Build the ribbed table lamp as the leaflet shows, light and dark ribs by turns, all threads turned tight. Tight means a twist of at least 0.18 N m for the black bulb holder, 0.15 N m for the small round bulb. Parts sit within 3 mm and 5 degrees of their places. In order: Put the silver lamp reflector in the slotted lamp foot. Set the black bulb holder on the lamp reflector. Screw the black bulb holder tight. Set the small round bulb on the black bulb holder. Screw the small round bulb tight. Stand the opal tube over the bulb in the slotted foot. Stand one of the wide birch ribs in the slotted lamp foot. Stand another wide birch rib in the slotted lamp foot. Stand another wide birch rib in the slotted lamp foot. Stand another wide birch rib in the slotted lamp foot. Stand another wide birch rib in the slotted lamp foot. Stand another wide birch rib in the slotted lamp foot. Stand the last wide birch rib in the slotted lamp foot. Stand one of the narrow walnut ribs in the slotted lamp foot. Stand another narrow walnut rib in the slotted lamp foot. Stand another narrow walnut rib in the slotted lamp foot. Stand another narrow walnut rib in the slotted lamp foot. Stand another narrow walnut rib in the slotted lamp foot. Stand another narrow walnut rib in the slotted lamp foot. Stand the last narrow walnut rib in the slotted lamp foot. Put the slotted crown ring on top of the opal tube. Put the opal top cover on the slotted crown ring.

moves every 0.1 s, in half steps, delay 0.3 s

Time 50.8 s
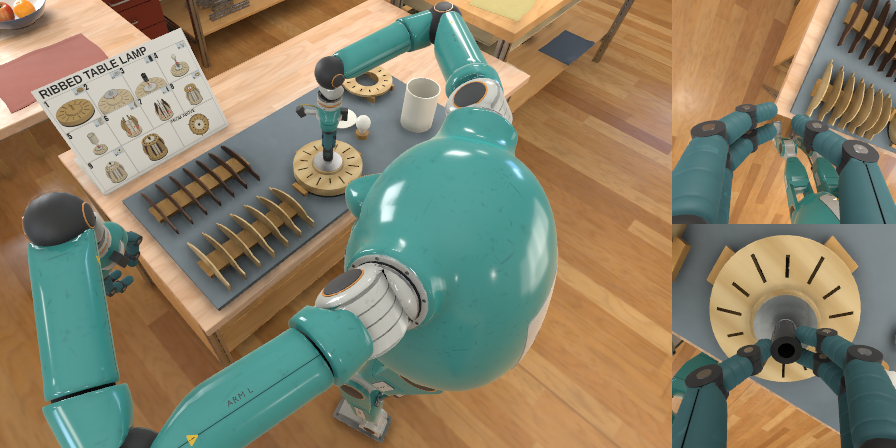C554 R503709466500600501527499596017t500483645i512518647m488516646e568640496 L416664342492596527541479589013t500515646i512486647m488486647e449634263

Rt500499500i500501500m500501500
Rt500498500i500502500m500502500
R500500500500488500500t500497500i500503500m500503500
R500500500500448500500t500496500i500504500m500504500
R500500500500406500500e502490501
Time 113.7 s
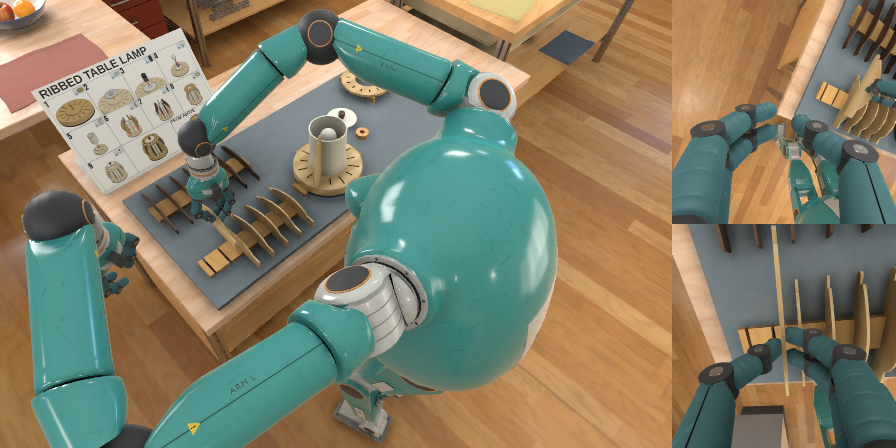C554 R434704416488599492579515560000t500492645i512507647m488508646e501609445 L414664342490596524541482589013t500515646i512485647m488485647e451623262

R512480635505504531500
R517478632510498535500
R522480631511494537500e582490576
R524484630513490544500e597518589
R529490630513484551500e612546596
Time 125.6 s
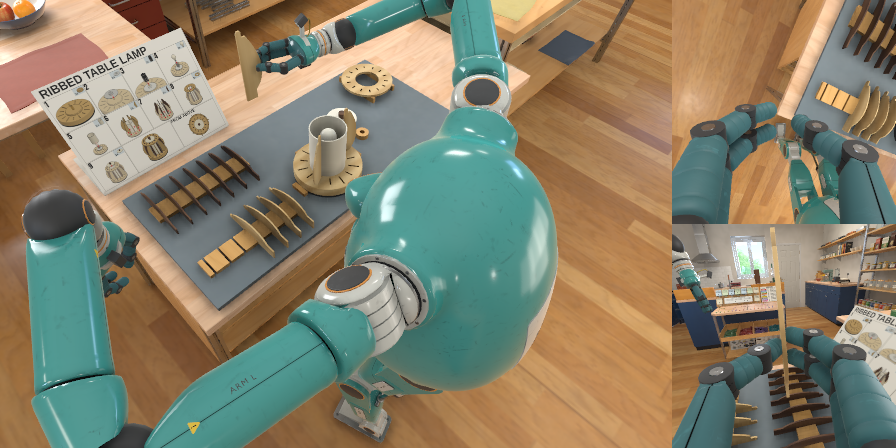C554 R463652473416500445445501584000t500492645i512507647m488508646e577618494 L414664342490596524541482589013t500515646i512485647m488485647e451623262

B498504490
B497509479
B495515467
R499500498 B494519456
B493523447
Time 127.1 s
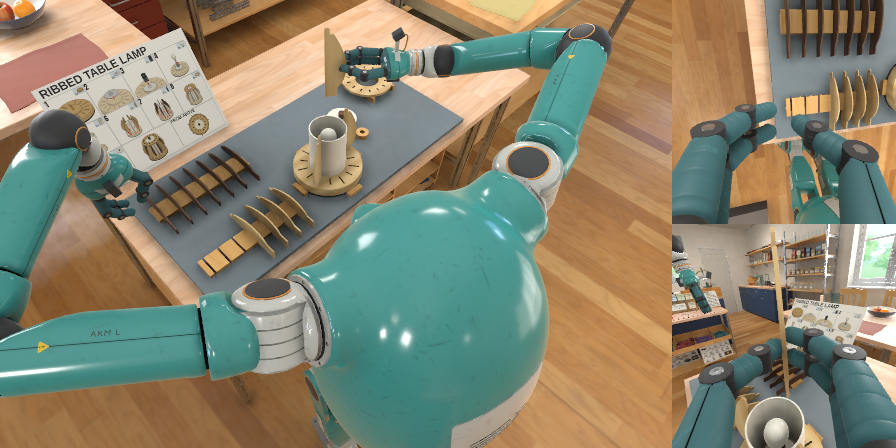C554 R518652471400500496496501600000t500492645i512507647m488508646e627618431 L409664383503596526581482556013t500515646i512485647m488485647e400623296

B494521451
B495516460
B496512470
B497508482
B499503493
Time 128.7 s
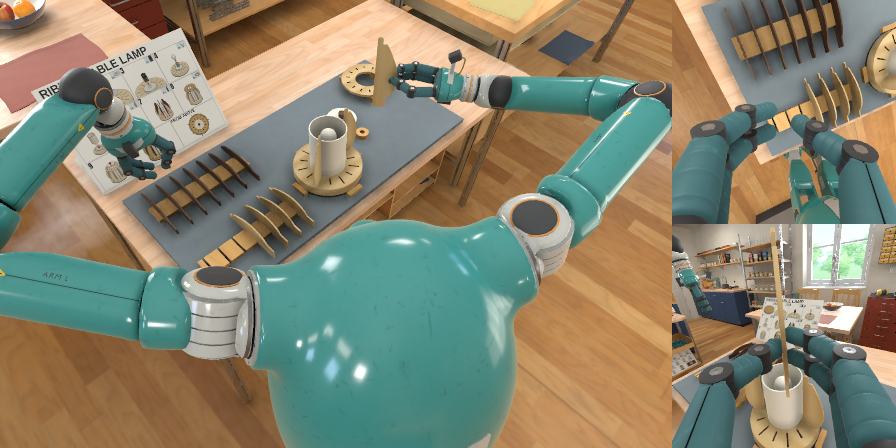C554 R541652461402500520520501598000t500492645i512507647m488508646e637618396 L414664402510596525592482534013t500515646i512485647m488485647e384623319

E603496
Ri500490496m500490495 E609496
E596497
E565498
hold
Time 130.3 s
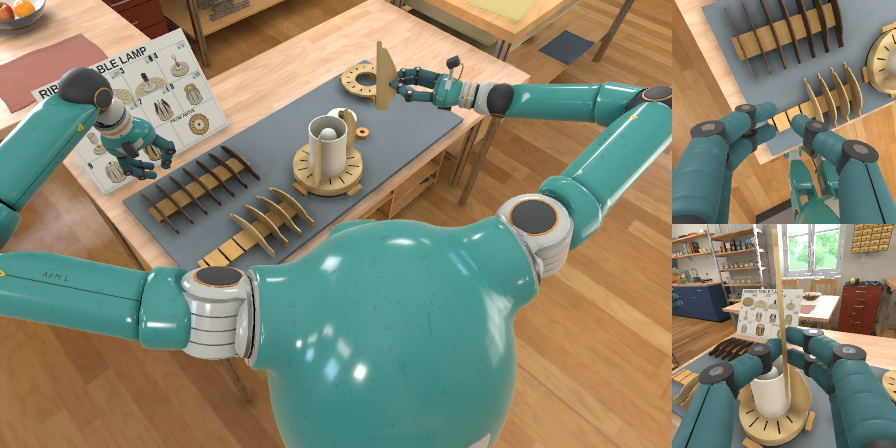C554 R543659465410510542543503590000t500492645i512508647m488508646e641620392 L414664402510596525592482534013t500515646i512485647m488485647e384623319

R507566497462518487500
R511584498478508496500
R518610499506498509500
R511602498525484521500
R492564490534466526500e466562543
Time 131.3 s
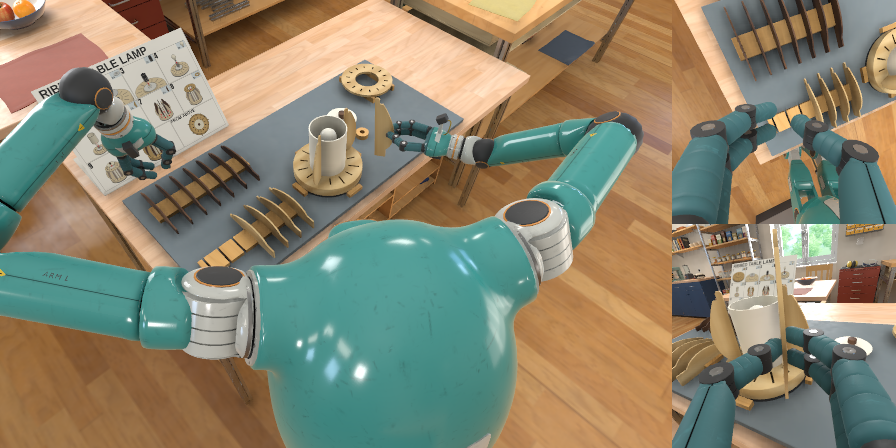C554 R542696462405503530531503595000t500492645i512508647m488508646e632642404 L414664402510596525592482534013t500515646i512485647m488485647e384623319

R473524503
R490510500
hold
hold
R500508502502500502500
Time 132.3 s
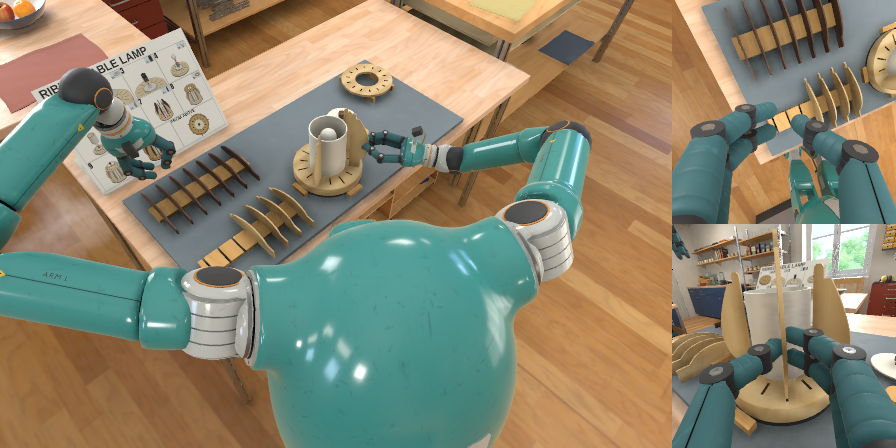C554 R530704462402497521521501598000t500492645i512508647m488508646e621653410 L414664402510596525592482534013t500515646i512485647m488485647e384623319

hold
R500502500
hold
hold
R500518500 L528538513483500481500
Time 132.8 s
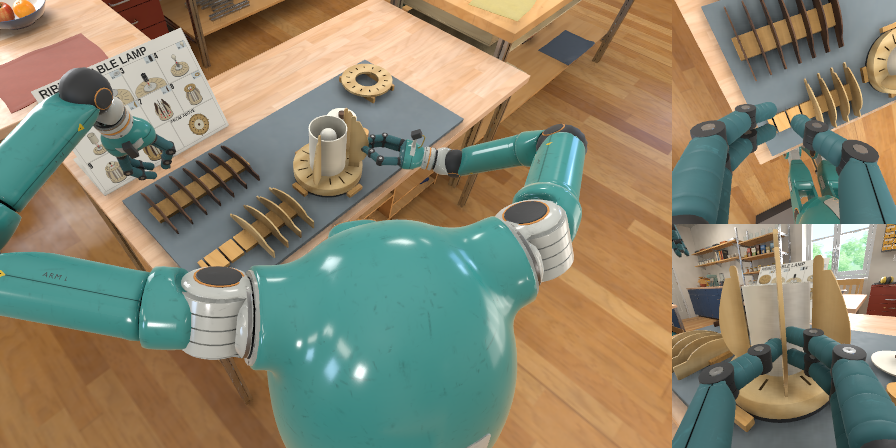C554 R530706462402497521521501598000t500492645i512508647m488508646e620655410 L414664402510596525592482534013t500515646i512485647m488485647e384623319

R500532500t500509496i500492496m500493497 L556578526464498463500
R500528502t500503499i500497499m500498499 L567596534454494461500
Rt500499500i500501500m500501500 L567590532452490471500
R504500499t500498500i500502500m500502500 L568590526450486485500
R513498496t500497500i500503500m500503500 L569594524448484497500
R545490496498500500500t500496500i500504500m500504500 L568594526449480511500
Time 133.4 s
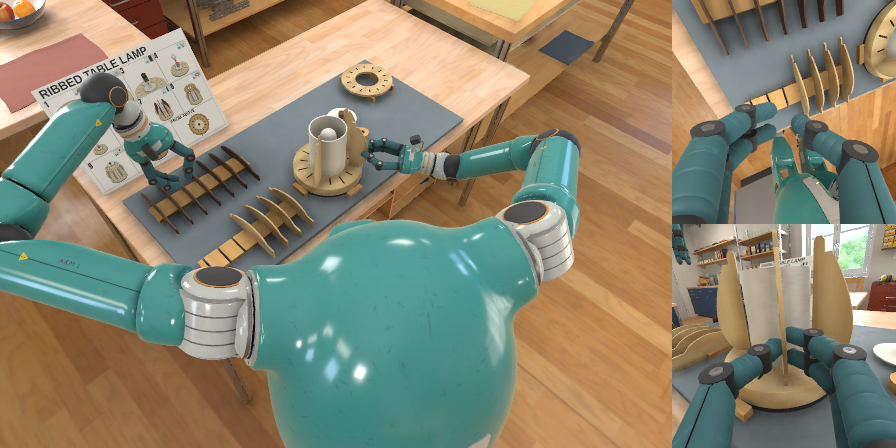C554 R530711462402497521521501598001t500490646i512508647m488508646e618658410 L428683408535594495584471546013t500515646i512485647m488485647e388639340

R576478493492504499500 L565594524455480523500
R576460493467520492500t500497500i500504500 L548588515469486525500
R560448496438536485500e575394456 L529578507482492519500
R550442493424544483500m500501501 L511546504494496511500
R547444488422548482500t500499500 L502516500499498504500
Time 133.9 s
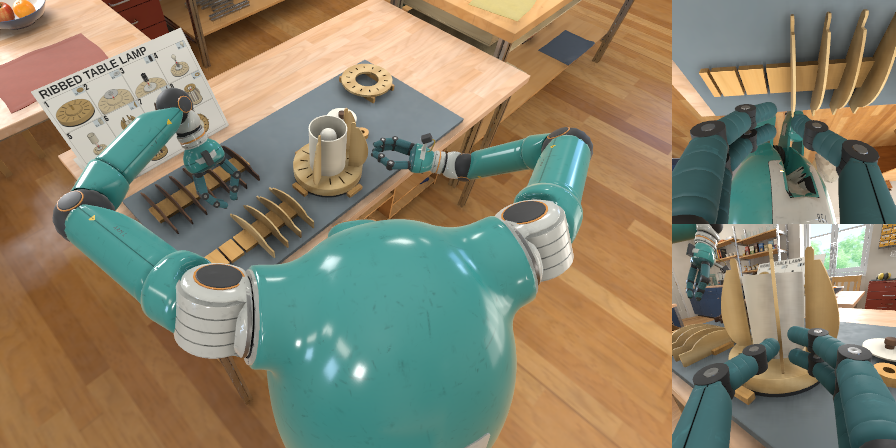C554 R541708461403500525525507597009t500486646i512512647m488512646e629649405 L445706413531587462576501565013t500515646i512485647m488485647e404653366

R537456486438540485500 L500502500
R526468488457528490500m500501500
R521474494465522492500
R519474495467522492500
R520472491467522492500e516480468
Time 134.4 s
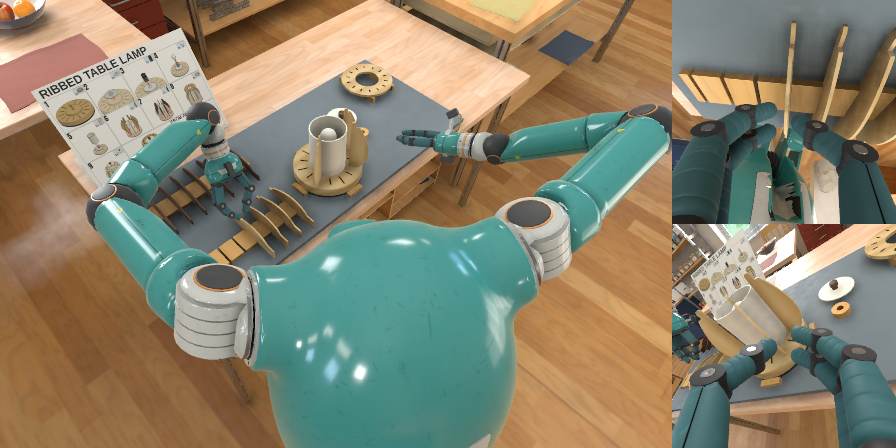C554 R554694459421537549561553559012t500485646i512515647m488514647e643625390 L447714413526587459573510567013t500515646i512485647m488485647e408656368

R531456483451536489500e519474461
R547436476433552486500
R558424470428560483500
R562426460426562483500
R565422457426566481500
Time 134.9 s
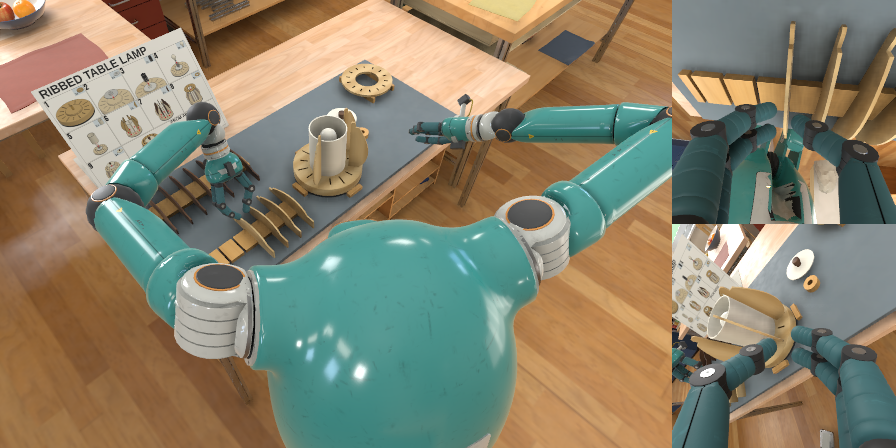C554 R563685456440563549577562514013t500484646i512515647m488515647e648617380 L447714414526587459573510567013t500515646i512485647m488485647e407656368

R563420454430564482500
R540446468455542488500
R514480488
hold
L500500500
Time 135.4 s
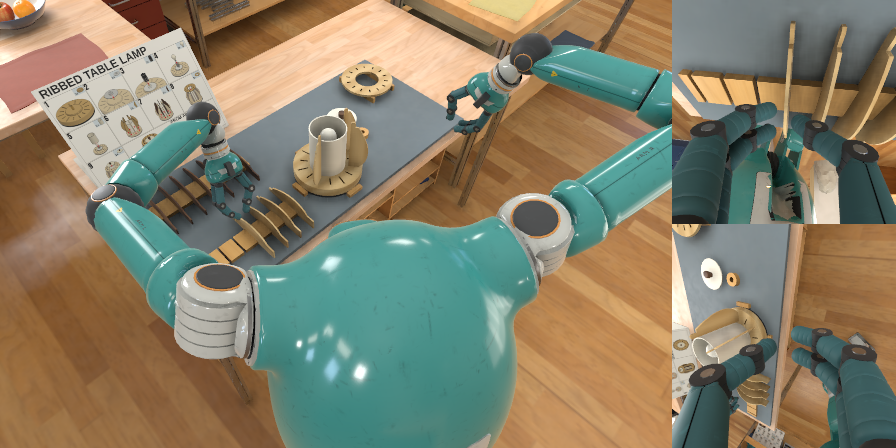C554 R580664443474594520567533433013t500484646i512515647m488515647e647611378 L447714414526587459573510567013t500515646i512485647m488485647e408656368

hold
hold
L500518500500500498500
L498536500501500494500
L498542500499500494500
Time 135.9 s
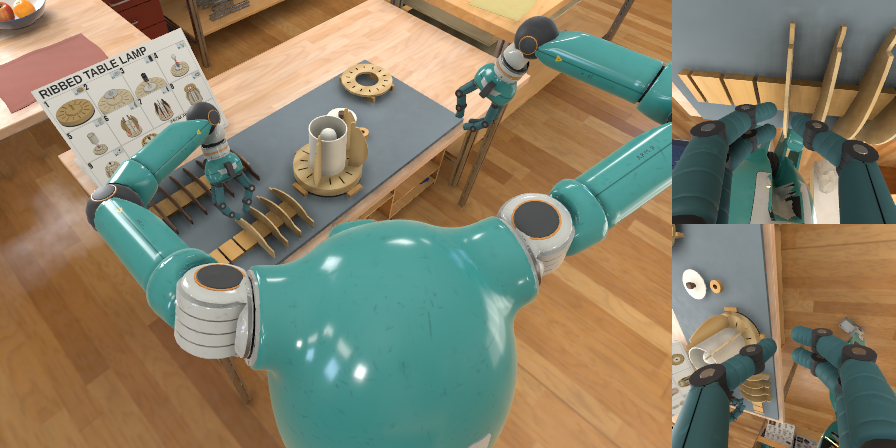C554 R581664443475595519566531432013t500484646i512515647m488515647e647611379 L447714414526587459573510567013t500515646i512485647m488485647e407656368

L500538500501500494500t500495500i500505500m500504500
L500526500i500506500m500505500
L500512500500500498500t500495500
L500504500t500495500i500506500m500505500
L500502500t500495500i500506500m500505500
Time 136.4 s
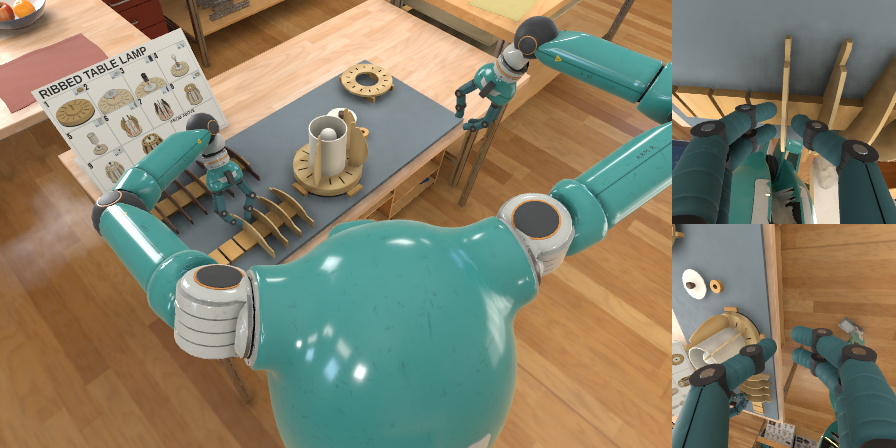C554 R581664443475595519567531432013t500484646i512515647m488515647e647611379 L447723413530586459574507567010t500514646i512487647m488487647e409661367

Lt500499500i500501500m500505500
Lt500497498i500504498m500502499
L500494500t500492496i500507496m500505497
L500464500t500486493i500510495m500508496
L506432503t500486493i500510495m500509495
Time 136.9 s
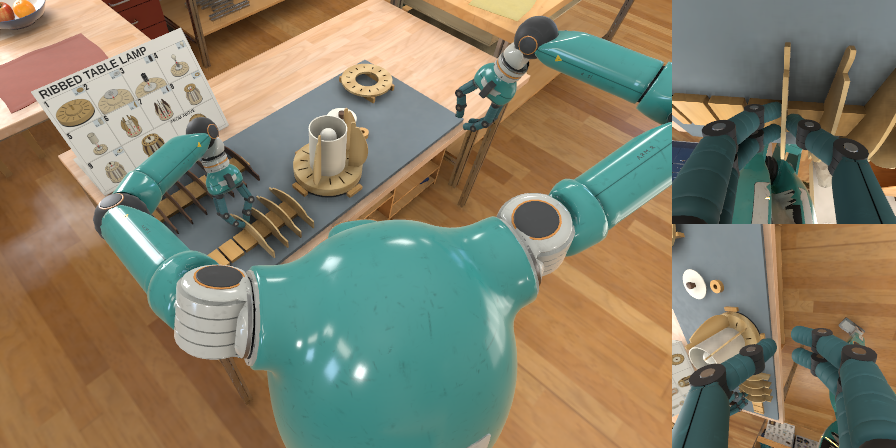C554 R581664443475595519567531432013t500484646i512515647m488515647e647611379 L447724413531586459574506567001t500510646i512491648m488492647e409661367

L537426511505504497500m500509496
L573438521509510495500t500487494i500510496
L601448524510512502500
L617456519510510510500
L625464506512504524500
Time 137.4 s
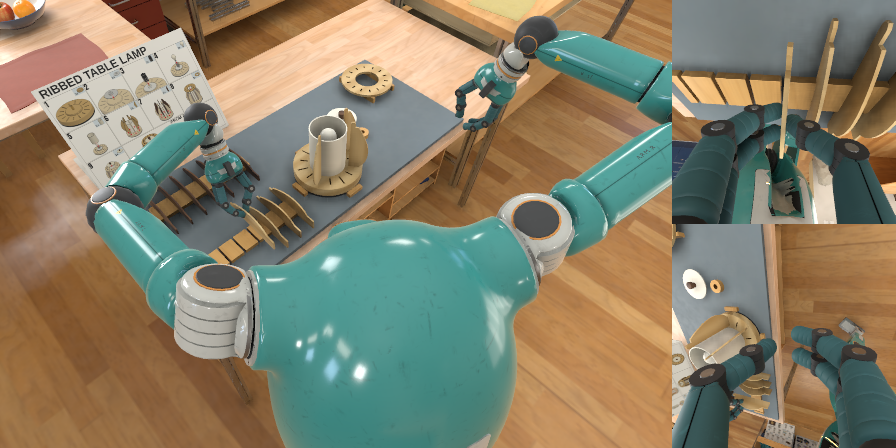C554 R580664443475595519567531432013t500484646i512515647m488515647e647611379 L452711415531587461575503566000t500508645i512493646m488492646e409655370

L627468496517494542500
L621472493533482557500
L613478493548472563500e607424560
L602480500565470558500e615414549
L592478508577474546500e624424536
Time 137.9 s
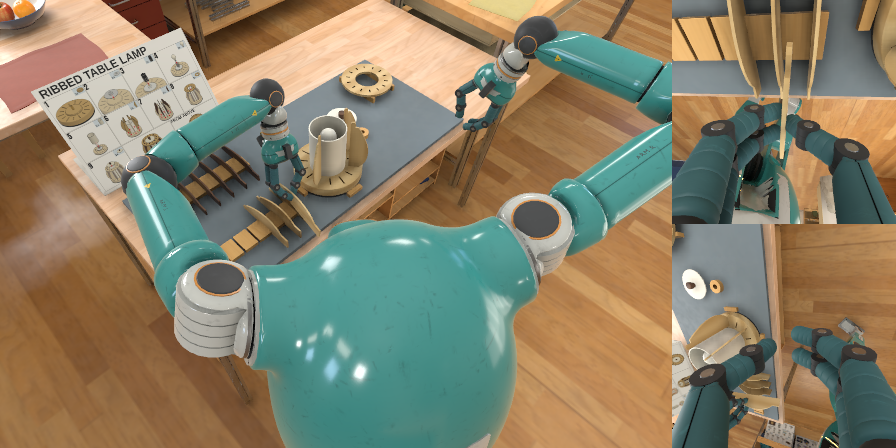C554 R581664443475595519567531432013t500484646i512515647m488515647e647611379 L484700418507596473575513565000t500508645i512492647m488492646e429646386

L590476520584490533500e630424521
L584476531584512531500e635438507
L567470544572534539500
L545470555554546548500
L511480567533536542500
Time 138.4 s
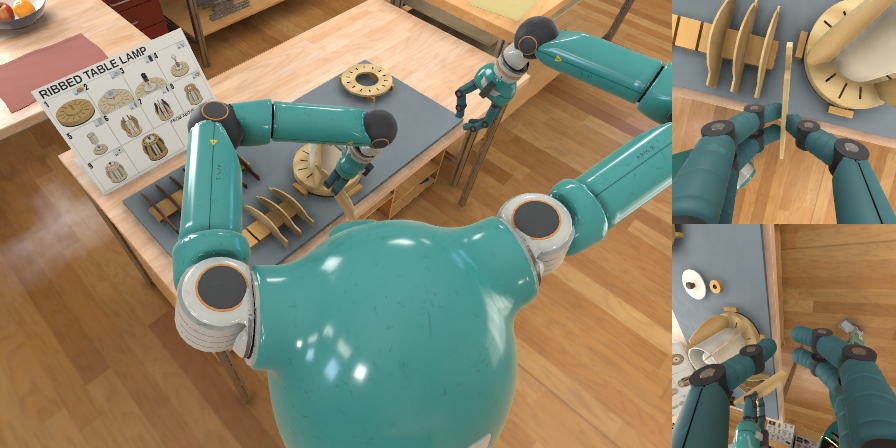C554 R581664443475595519567531432013t500484646i512515647m488515647e647611379 L510694423463585537558491581000t500508645i512492647m488492646e464625394

L481496572516522527500
L473516560506510513500
L477528539
L489520516
L497506504
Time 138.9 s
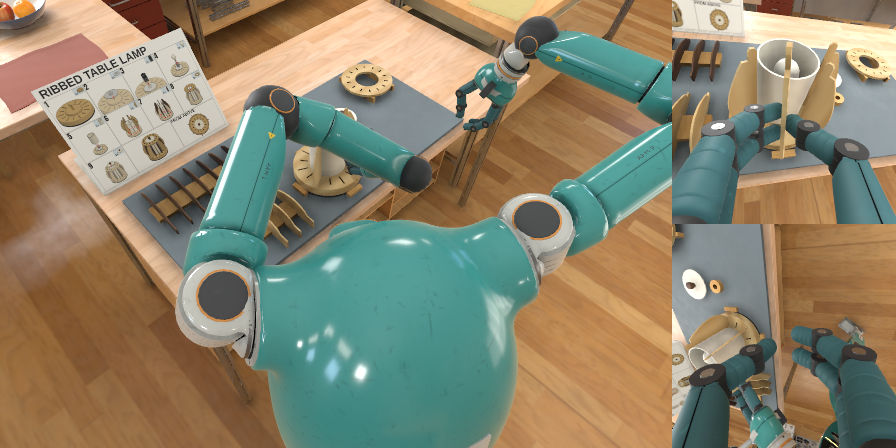C554 R581664443475595519567531432013t500484646i512515647m488515647e647611379 L516688440457551575583489555000t500508645i512492647m488492646e477621392

L500502500
hold
hold
hold
L500500500497498504500
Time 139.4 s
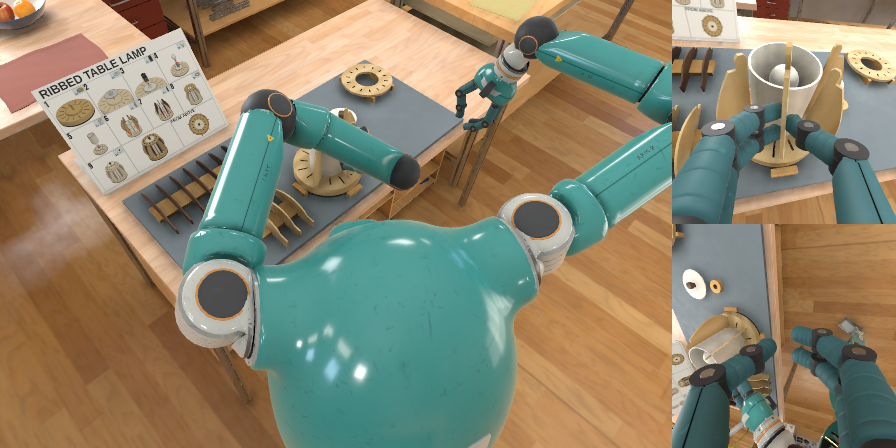C554 R581664443475595519567531432013t500484646i512515647m488515647e647611379 L514692444457550575583490554000t500508645i512492647m488492646e476623393

L500502502495496507500
L502502502494496509500
L502504502494496509500
L502504502494494509500
L500504502495494507500
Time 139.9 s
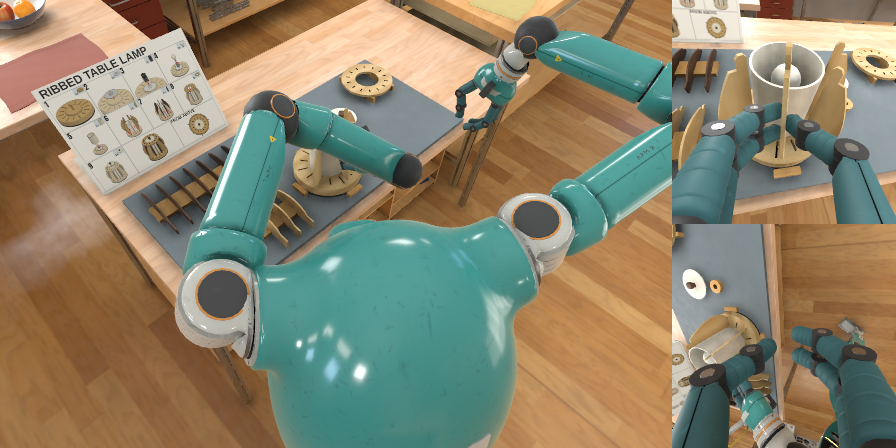C554 R581664443475595519567531432013t500484646i512515647m488515647e647611379 L514693444453551572582496557000t500508645i512492647m488492646e478624393

L500506500
L500508500498500502500
L500510500
L500510500
hold
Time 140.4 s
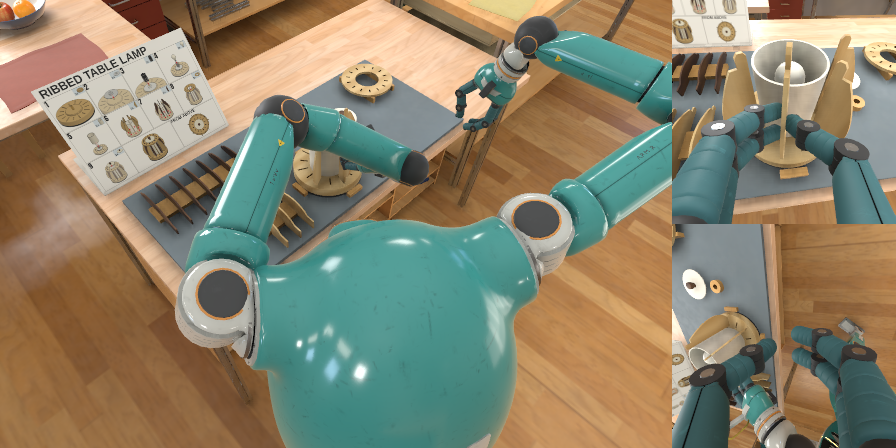C554 R581664443475595519567531432013t500484646i512515647m488515647e647611379 L513694444448551569581502559000t500508645i512492647m488492646e481626392

hold
hold
L500516500
L500530500t500491496i500508497m500507497
L500524500t500497499i500503499m500503499
L500508500t500501500i500499500m500499500
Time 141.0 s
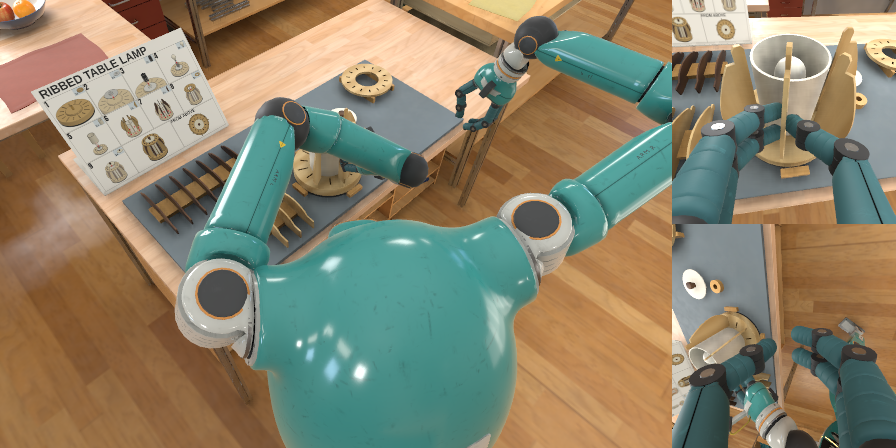C554 R581664443475595519567531432013t500484646i512515647m488515647e647611379 L513696444448551569581502559000t500508645i512492647m488492646e482628392

L503502496t500502500i500498500m500498500
L506500489t500503500i500497500m500496500
L520492465t500504500i500496500m500496500
L531486440494500497500i500496500
L516502424472504487500t500503500i500496500m500497500
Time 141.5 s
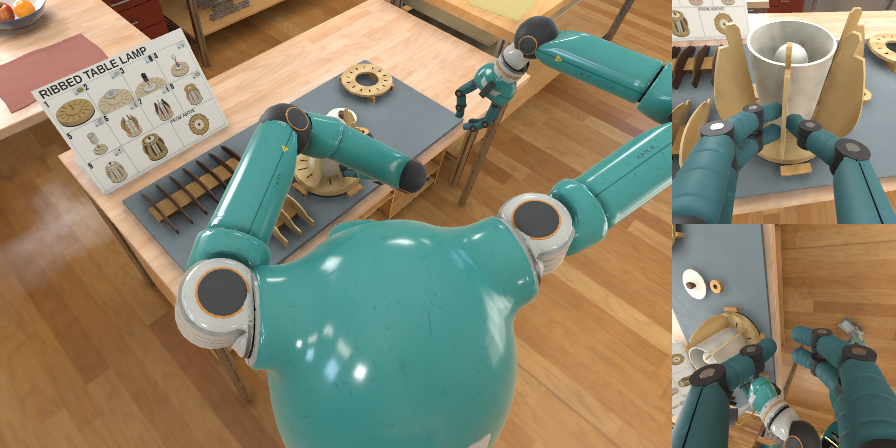C554 R581664443475595519567531432013t500484646i512515647m488515647e647611379 L514700444448551569581502559003t500510646i512491647m488490647e483630392

L483522424447506476500t500502500
L439526441436498472500
L405520461436488472500
L388514478443482478500
L382514487452480481500
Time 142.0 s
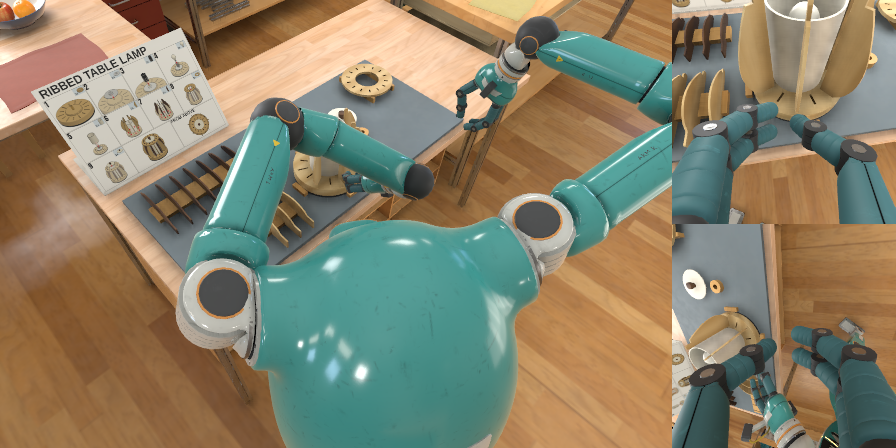C554 R581664443475595519567531432013t500484646i512515647m488515647e647611379 L515702426458573554583507555012t500515646i512486647m488486647e469627394

L383514485456480476500
L381516483457478468500
L381514485462476465500
L384514488465476465500
L408526492474480475500
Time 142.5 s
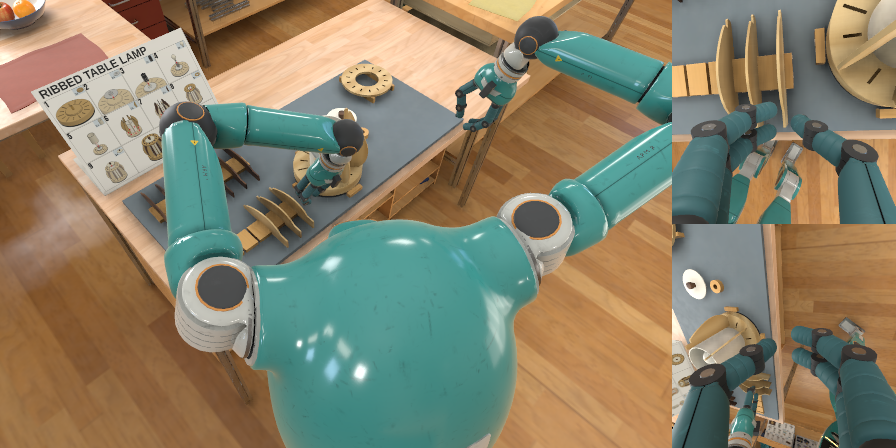C554 R581664443475595519567531432013t500484646i512515647m488515647e647611379 L481707418477597501575517564013t500515646i512485647m488486647e430631387

L438538495484486485500
L470528499493492493500
hold
L498500500
hold
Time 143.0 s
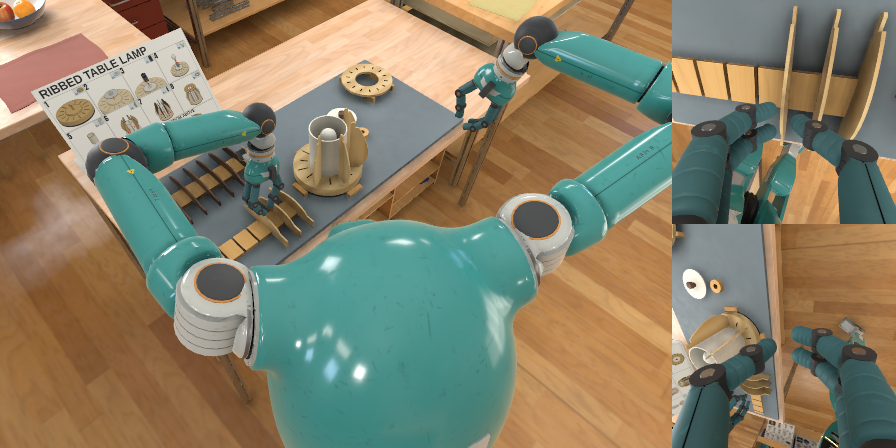C554 R581664443475595519567531432013t500484646i512515647m488515647e647611379 L460714415500598479568516572013t500515646i512485647m488486647e412638375

L500502500
L500514500503502496500
L500526500504506490500
L498528500504508487500
L498528500504506489500t500495500i500505500m500504500
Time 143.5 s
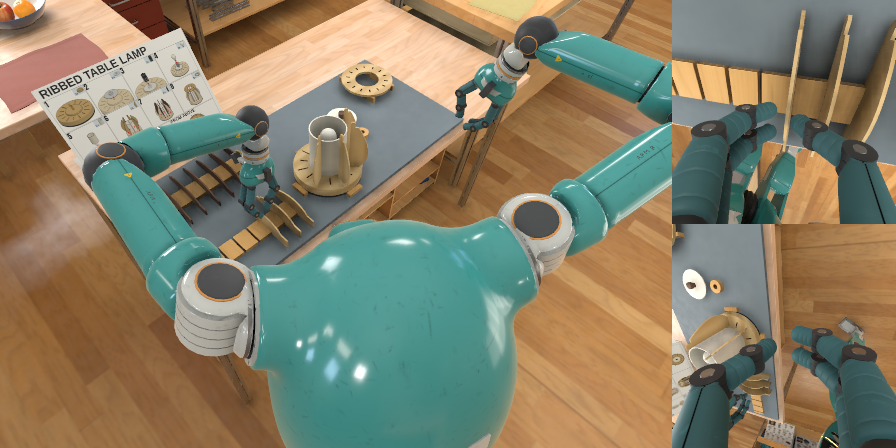C554 R581664443475595519567531432013t500484646i512515647m488515647e647611379 L460714416500598479568515572013t500515646i512485647m488486647e411638375

L500520498503504492500i500506500m500505500
L500510500t500494500i500506500
Lt500494500i500506500m500505500
L500502500t500495500i500506499m500505500
Lt500500499i500502499m500505500
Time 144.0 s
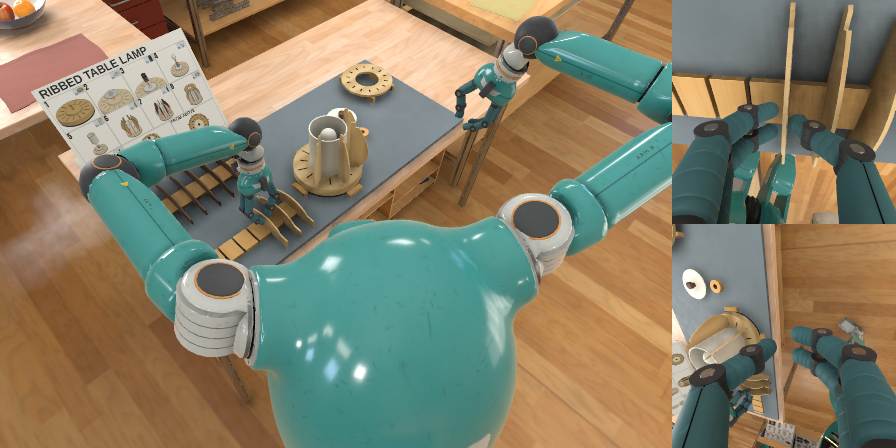C554 R581664443475595519567531432013t500484646i512515647m488515647e647611379 L460721415508598482572507569005t500511646i512489647m488489647e409642372

Lt500496498i500505498m500502499
L500496500t500490495i500508496m500505497
L500464500t500485493i500510495m500508495
L500430502500494500500i500511495m500509495e492456497
L494420509492466499500e493454495
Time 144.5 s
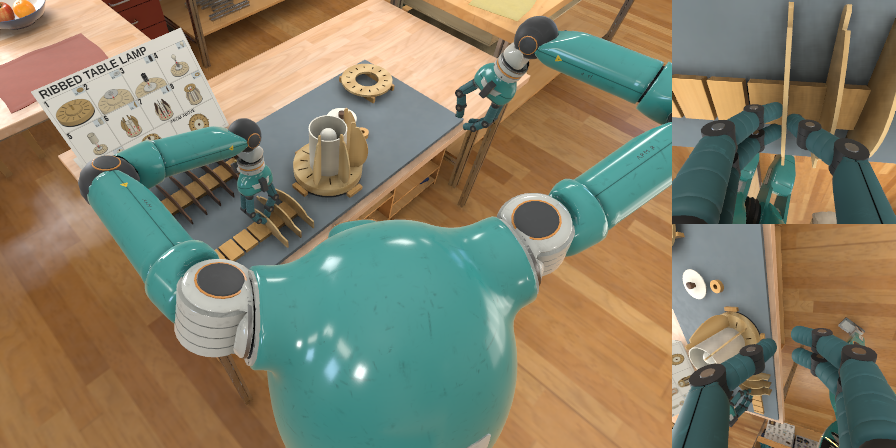C554 R581664443475595519567531432013t500484646i512515647m488515647e647611379 L460721415508598482572507569000t500509646i512492647m488492647e409642372

L487432514484436497500e493470493
L484444520479418494500e494482491
L484458520473410493500e494490491
L484470520469408492500e493496493
L487480516465408494500
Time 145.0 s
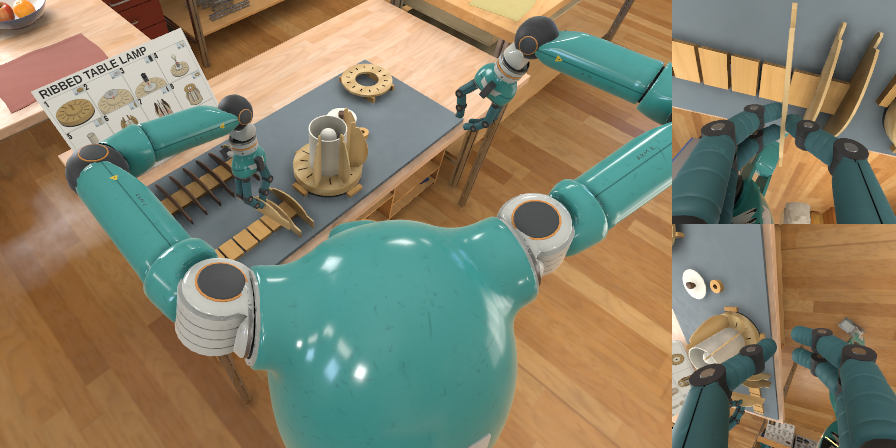C554 R581664443475595519567531432013t500484646i512515647m488515647e647611379 L459704417516596479546512588000t500508645i512492647m488492646e407633370

L491486517463410493500
L493492517461412491500
L493500517457414488500
L495504519453416488500
L498506522450416483500
